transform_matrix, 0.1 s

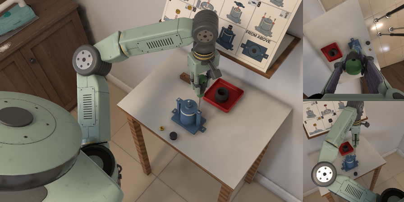R 662 -50 279, 0 1 -100, -91 40 0, 31. Base. Camera 140 -396 1064, 38 45 -81, 66 -74 -10
matrix: -0.405 -0.914 -0.002 0.662 -0.914 0.405 0.008 -0.050 -0.006 0.005 -1.000 0.279; gripper: 0.031
base: 0.000 0.000 0.000

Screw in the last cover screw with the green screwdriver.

matrix: 0.107 -0.994 0.003 0.663 -0.994 -0.107 0.008 -0.050 -0.008 -0.004 -1.000 0.280; gripper: 0.000
